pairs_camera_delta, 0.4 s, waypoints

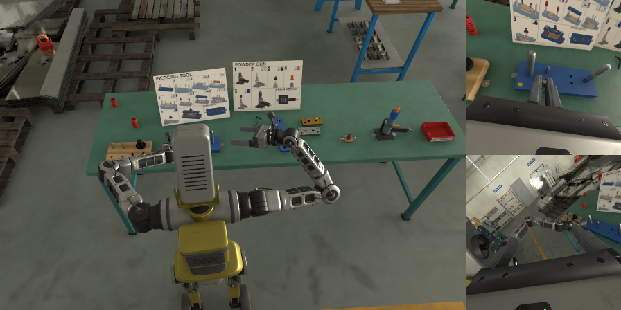R 24 -78 1350, -95 -6 32, 31 -47 83, 110. L -295 -64 1812, 5 -32 94, 100 2 -4, 9. Base. Camera 1518, -1 -61 -79

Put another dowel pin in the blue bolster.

R: position x=+0 y=+0 z=+0 rotation rx=+0.0 ry=-0.1 rz=+0.0 | L: position x=+115 y=-60 z=+76 rotation rx=+0.1 ry=+5.3 rz=+7.3 grip=-9
